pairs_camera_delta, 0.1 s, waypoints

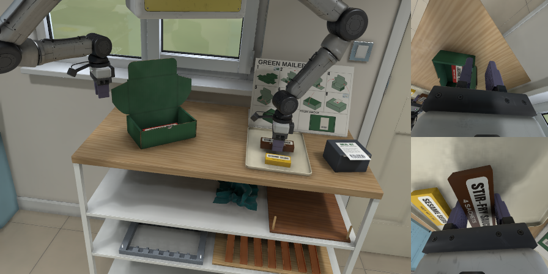R 274 28 1298, -6 88 48, 15 -47 87, 52. L -379 -163 1243, -6 87 48, -51 -44 74, 28. Base. Camera 659, 6 -88 -48

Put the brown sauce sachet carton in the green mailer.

R: position x=-14 y=-42 z=-10 rotation rx=+0.0 ry=+0.1 rz=-0.1 grip=-2 | L: position x=-1 y=-1 z=+0 rotation rx=+0.0 ry=-0.6 rz=-0.3 | base forward=+0 left=+0 turn_left=+0.0
